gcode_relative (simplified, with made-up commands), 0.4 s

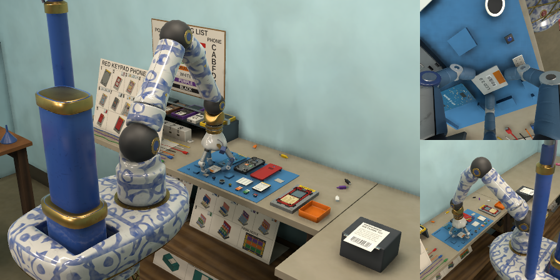R 478 82 7, 0 0 -100, -50 87 0, 52, tips 0 -34 135, 29 17 135, -30 17 135. Base. Camera -786 -1014 838, 69 61 -39, 66 -75 0

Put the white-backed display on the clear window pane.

G91 G1 X0.0 Y0.0 Z0.0 A0.0 B0.0 C0.0 S40.5
M100 (thumb) 0.0 5.1 -3.0
M100 (index) -6.6 -3.5 -3.2
M100 (middle) 5.7 -4.0 -3.3
